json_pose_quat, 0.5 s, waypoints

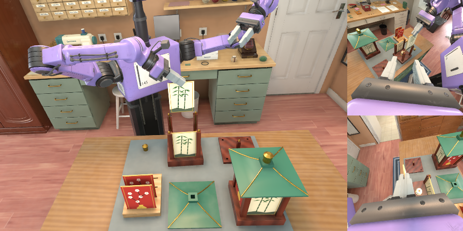R 440 -37 343, 38 67 -64, 87 -49 0, 2. L 439 229 433, 14 -82 -55, -99 -17 0, 44. Base. Camera 1050 -403 733, -70 37 -61, 51 86 -7
{"right": {"position": [0.440, -0.037, 0.343], "rotation": [0.212, -0.782, -0.458, -0.365], "gripper": 0.002}, "left": {"position": [0.439, 0.229, 0.433], "rotation": [0.306, 0.672, -0.567, 0.365], "gripper": 0.044}, "base": [0.000, 0.000, 0.000]}

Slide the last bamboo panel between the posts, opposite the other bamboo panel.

{"right": {"position": [0.440, -0.037, 0.327], "rotation": [0.212, -0.783, -0.458, -0.363], "gripper": 0.000}, "left": {"rotation": [0.306, 0.673, -0.566, 0.366]}}
